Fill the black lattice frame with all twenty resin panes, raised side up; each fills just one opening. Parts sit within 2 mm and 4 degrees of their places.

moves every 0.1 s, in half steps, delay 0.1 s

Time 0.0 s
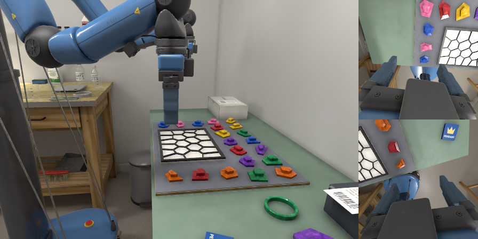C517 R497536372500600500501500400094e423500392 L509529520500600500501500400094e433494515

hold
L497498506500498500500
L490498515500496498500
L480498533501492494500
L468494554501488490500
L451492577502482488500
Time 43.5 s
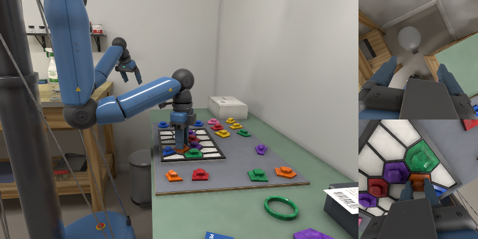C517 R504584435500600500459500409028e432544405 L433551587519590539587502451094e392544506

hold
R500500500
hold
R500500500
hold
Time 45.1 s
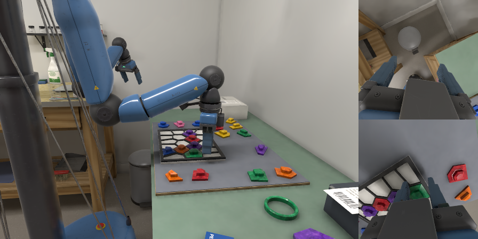C517 R528580419499600501482501402044e449543408 L433551587519590539587502451094e392544506

R604498431498468498500
R602498431500470498500
R593500438500474498500
R580502448498478498500
R558506463498482498500
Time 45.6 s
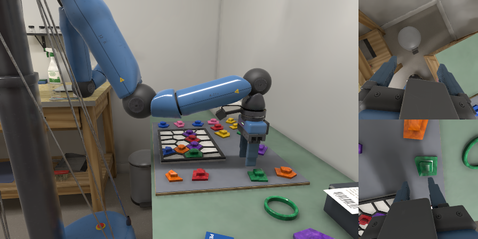C517 R554580401499600501509501400044e474535405 L433551587519590539587502451094e392544506

R534512478500490498500
R513510492500496500500
R504502498
hold
hold
R500512502500500498500
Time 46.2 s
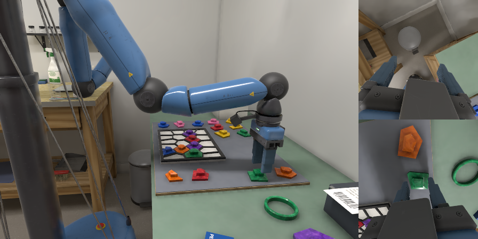C517 R561582396499600500516501401044e482531403 L433551587519590539587502451094e392544506

R500524502
R498524500
R498518500500500500460
R498510500500500500460
R500502500500500500460
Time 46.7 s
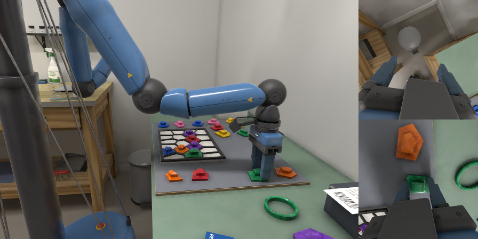C517 R561587397500600500516500401044e481531403 L433551587519590539587502451094e392544506

hold
R500500500500500500467
hold
R500498500
R500490500
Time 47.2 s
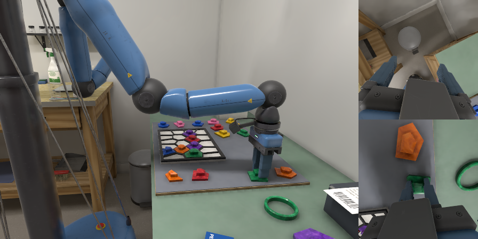C517 R561587397500600500516500401027e481531403 L433551587519590539587502451094e392544506

R500478502
R493468509500504500500
R482466518500508500500
R466472534500516500500
R452478552500526500500
